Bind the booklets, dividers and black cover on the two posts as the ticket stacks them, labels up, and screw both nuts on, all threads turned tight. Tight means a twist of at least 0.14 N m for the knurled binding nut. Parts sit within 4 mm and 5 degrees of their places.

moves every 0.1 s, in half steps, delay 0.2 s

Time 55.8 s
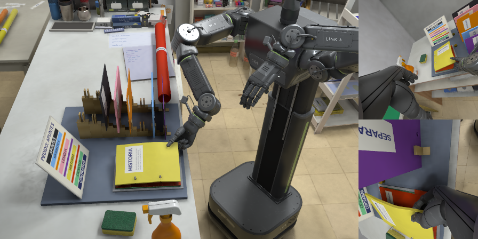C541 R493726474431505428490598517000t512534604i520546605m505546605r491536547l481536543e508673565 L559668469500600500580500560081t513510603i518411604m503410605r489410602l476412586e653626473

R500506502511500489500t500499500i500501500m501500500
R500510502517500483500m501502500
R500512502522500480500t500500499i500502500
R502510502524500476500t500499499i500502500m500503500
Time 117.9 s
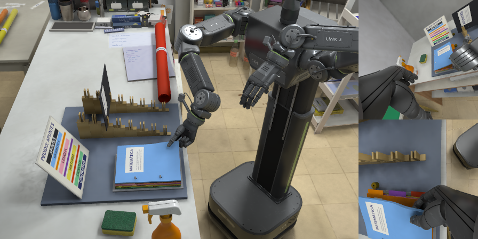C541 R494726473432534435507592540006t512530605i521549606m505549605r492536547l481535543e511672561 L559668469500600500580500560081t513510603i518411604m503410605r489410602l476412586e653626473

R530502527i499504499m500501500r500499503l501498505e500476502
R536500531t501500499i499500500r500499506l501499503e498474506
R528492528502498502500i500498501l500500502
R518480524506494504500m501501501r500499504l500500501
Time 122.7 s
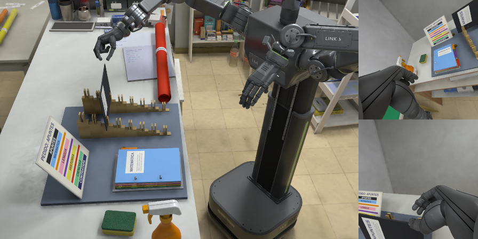C541 R432681542492567427400491503015t513526604i520553606m505553605r492534555l483533550e500653637 L559668469500600500580500560081t513510603i518411604m503410605r489410602l476412586e653626473

hold
R502504498
R502512494
R503526488
R503536484
R504544480
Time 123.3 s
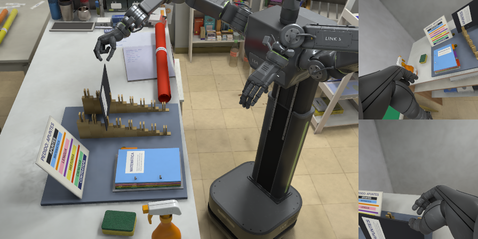C541 R432682541492567426400491503015t513526604i520553606m505553605r492534555l483533550e500654637 L559668469500600500580500560081t513510603i518411604m503410605r489410602l476412586e653626473

R504546480
R503540482
R503530488
hold
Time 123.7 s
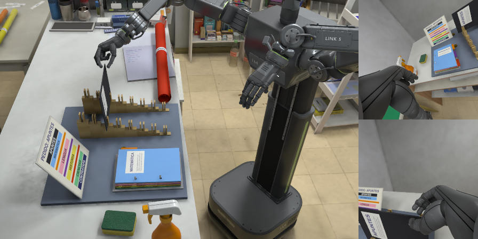C541 R432689538492567427400491503015t513526604i520553606m505553605r492534555l483533550e498656634 L559668469500600500580500560081t513510603i518411604m503410605r489410602l476412586e653626473

hold
R502502500
Rt500501500i500496499m500498500
Rt500503500i500494499m500496500
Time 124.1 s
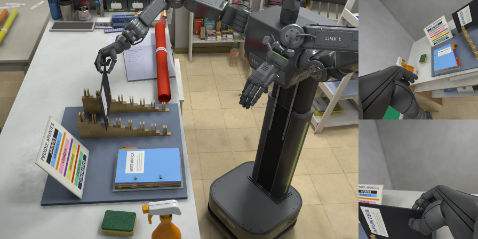C541 R432692537492567427400491503015t513526604i520553606m505553605r492534555l483533550e498657633 L559668469500600500580500560081t513510603i518411604m503410605r489410602l476412586e653626473

R502498500i500494500
Rt500503500i500496500m500496500
Rt500503500i500495500m500496500
Rt500503501i500495500m500496501
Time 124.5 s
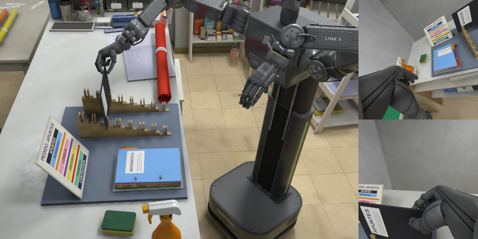C541 R432692537492567427400491503008t513528604i520548605m505549605r492534555l483533550e498657633 L559668469500600500580500560081t513510603i518411604m503410605r489410602l476412586e653626473

Rt499503500i500496500m500496500
Rt499504500m500496500
Rt501517493i497491496m500493496r500500499
Rt505532482i495483491m499486490r500500497l500500498
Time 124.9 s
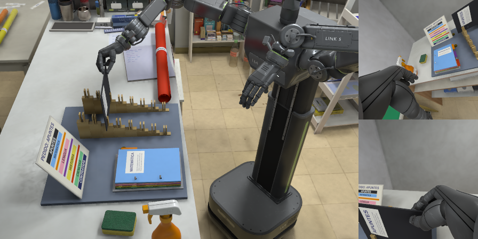C541 R432692537492567427400491503001t513530605i520544606m505544605r492534555l483533550e498657633 L559668469500600500580500560081t513510603i518411604m503410605r489410602l476412586e653626473

Rt508542469i493477486m498480485
Rt507540471i494477486l500500498
Ri493476486m498480486r500500498l501500498
Rt507539471r500500498
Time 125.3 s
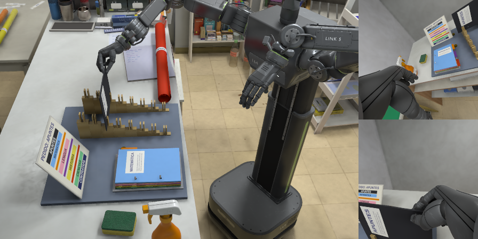C541 R432692537492567427400491503000t513534604i520543605m505543604r492534553l482533548e498657633 L559668469500600500580500560081t513510603i518411604m503410605r489410602l476412586e653626473

Rr500500498l500500498
hold
Ri492475485m498479485r500500498l500500498
hold
R504492500
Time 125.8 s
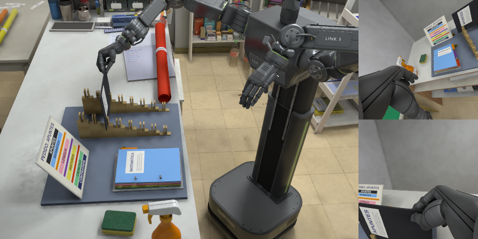C541 R432692537492567427400491503000t513534603i520543606m505543605r492534549l482533544e498657633 L559668469500600500580500560081t513510603i518411604m503410605r489410602l476412586e653626473

R504482500r499501498l500501499
R504464500
R502444500498500500500
R502420498496500500500
R502398498492500499500
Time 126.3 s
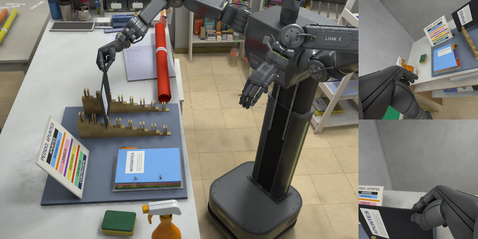C541 R432688537492567426400491503000t513534603i520543606m505543605r491535548l482534543e498656633 L559668469500600500580500560081t513510603i518411604m503410605r489410602l476412586e653626473

R504380496488500499500
R504368494484500499500
R507364493480502498500
R509368489480502498500e509462483
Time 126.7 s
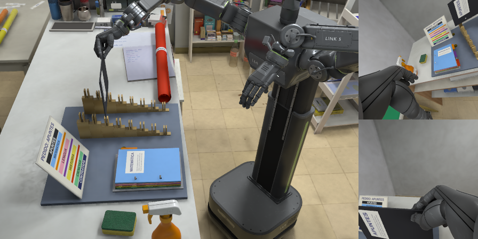C541 R432670536492563423400492503000t513534603i520543606m505543605r491535548l482534543e499651633 L559668469500600500580500560081t513510603i518411604m503410605r489410602l476412586e653626473

R518390481479508492500
R526416474479512488500
R537452465478520480500
R548480458478524476500
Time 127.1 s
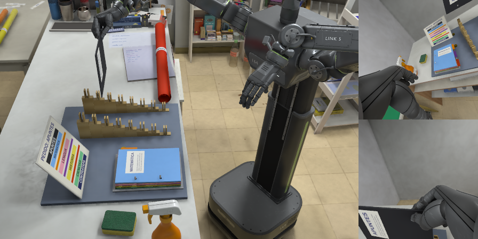C541 R434653534492555417400495506000t513534603i520543606m505543605r491535548l482534543e501647631 L559668469500600500580500560081t513510603i518411604m503410605r489410602l476412586e653626473

R556500450478530472500
R561512447478532470500
R563518445477532468500
R563520445477532468500e504476452
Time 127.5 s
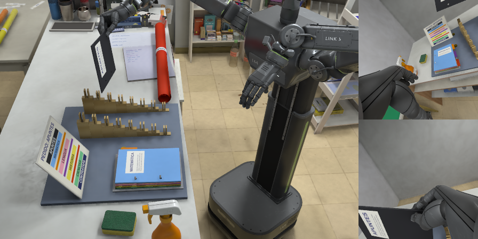C541 R442650525486546412403512522000t513534603i520543606m505543605r491535548l482534543e502641626 L559668469500600500580500560081t513510603i518411604m503410605r489410602l476412586e653626473

R563522445477532468500
R563520445477532468500
R565522445477532466500
R565522445477534466500
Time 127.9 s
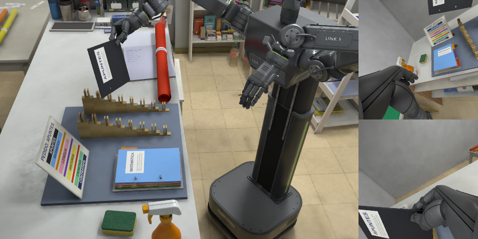C541 R451653516477537410412532535000t513534603i520543606m505543605r491535548l482534543e502638619 L559668469500600500580500560081t513510603i518411604m503410605r489410602l476412586e653626473

R565526443479534466500
R567534441479534468500
R571548440479532468500e510494423
R575562438477532468500e511500419
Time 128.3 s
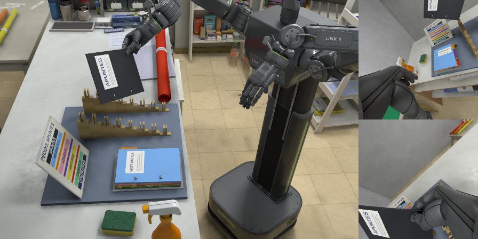C541 R461657507467531411428552545000t513534603i520543606m505543605r491535548l482534543e503636608 L559668469500600500580500560081t513510603i518411604m503410605r489410602l476412586e653626473

R580576434477532466500e511508413
R584586433477532466500
R586592431477532466500
R586596431477532466500e522524401
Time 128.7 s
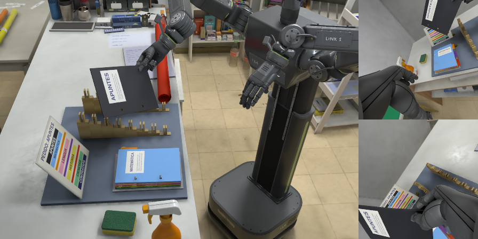C541 R472668496456527414447569549000t513534603i520543606m505543605r491535548l482534543e505636595 L559668469500600500580500560081t513510603i518411604m503410605r489410602l476412586e653626473

R586598433477532468500e530522398
R586598433479532468500t508539472i492475484m498480486r500501499l500501499e534528400
R584596435479532468500e532540404
R575596440479532468500
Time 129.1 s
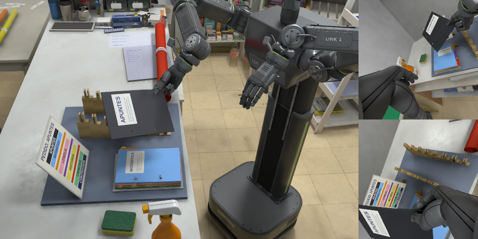C541 R486683484446525420470583546000t513534603i520543606m505543605r491535547l482534543e509640579 L559668469500600500580500560081t513510603i518411604m503410605r489410602l476412586e653626473

R560592449480528470500
R543590461480526472500
R524586476484522477500
R507584489486520479500
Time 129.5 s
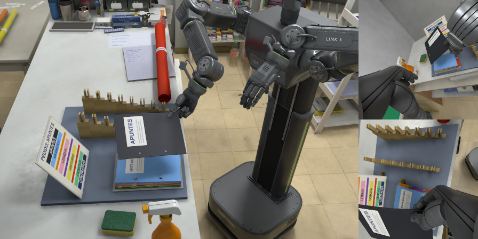C541 R496699475438527427492591540000t513534603i520542605m505543605r491535547l482535542e513648566 L559668469500600500580500560081t513510603i518411604m503410605r489410602l476412586e653626473

R496576496487516483500
R492566499489512485500
R492550501493510489500
R494534503495506494500
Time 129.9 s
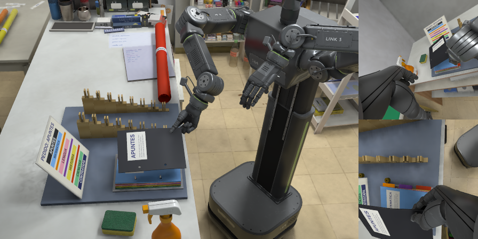C541 R496712473433528431505594533000t513534603i520542605m505543605r491535547l482535542e512657563 L559668469500600500580500560081t513510603i518411604m503410605r489410602l476412586e653626473

R496520504
R498508504498502498500
hold
hold
